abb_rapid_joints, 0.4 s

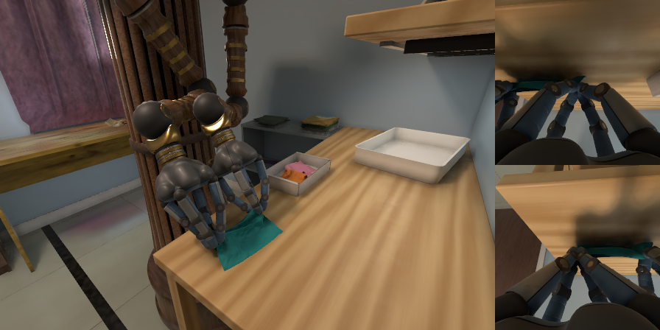R joints -93 40 140 126 4 -74 -104, 500 -308 845, 56 0 -83, 59 71 39, 4, tips 0 -10 184, 9 0 183, -3 13 182, -9 1 183. L joints -66 4 10 101 -28 -85 8, 503 -158 846, 55 0 -83, -59 71 -39, 2, tips 0 10 180, 12 2 180, -2 -11 180, -11 -1 180. Torso joints 482. Base. Camera 825 -540 1178, -62 68 -40, 75 66 -4
T_ROB_R: MoveAbsJ [-93.3,40.0,140.0,126.0,4.1,-74.2,-103.6], vmax, fine, tool0;
T_ROB_R: g_MoveTo 3.6;
T_ROB_R: Set_thumb [0.0,-10.0,183.6];
T_ROB_R: Set_index [9.0,0.2,183.1];
T_ROB_R: Set_middle [-3.1,13.2,182.2];
T_ROB_R: Set_ring [-8.9,0.6,183.3];
T_ROB_L: MoveAbsJ [-66.2,3.6,10.4,101.5,-27.9,-84.8,7.9], vmax, fine, tool0;
T_ROB_L: g_MoveTo 1.9;
T_ROB_L: Set_thumb [0.0,10.3,180.2];
T_ROB_L: Set_index [11.8,1.5,180.1];
T_ROB_L: Set_middle [-1.7,-11.2,179.8];
T_ROB_L: Set_ring [-11.1,-0.7,180.2];
Set_torso [481.9];
Set_base [0.0,0.0,0.0];

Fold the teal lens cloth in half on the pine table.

T_ROB_R: MoveAbsJ [-97.0,40.2,144.2,126.4,6.9,-72.3,-103.6], vmax, fine, tool0;
T_ROB_R: g_MoveTo 0.0;
T_ROB_R: Set_thumb [0.0,13.2,172.3];
T_ROB_R: Set_index [-18.3,-0.4,168.6];
T_ROB_R: Set_middle [0.1,-13.1,166.5];
T_ROB_R: Set_ring [18.8,0.1,168.4];
T_ROB_L: MoveAbsJ [-67.4,1.9,9.4,101.9,-29.1,-84.1,10.6], vmax, fine, tool0;
T_ROB_L: g_MoveTo 0.0;
T_ROB_L: Set_thumb [0.0,-5.5,170.5];
T_ROB_L: Set_index [-9.3,-0.2,166.7];
T_ROB_L: Set_middle [-0.3,10.1,167.0];
T_ROB_L: Set_ring [10.3,-0.2,167.3];
Set_base [0.2,-0.1,0.0];
